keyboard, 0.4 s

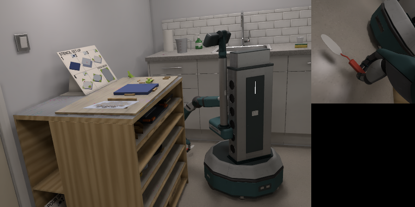R 167 1130 2279, -18 98 4, 81 17 -56, 13, tips 15 35 123, 21 63 125, 4 63 124. Base. Camera 1227, -3 28 96, 100 9 0

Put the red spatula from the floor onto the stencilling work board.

> r13 x13 thumb 0 1 0
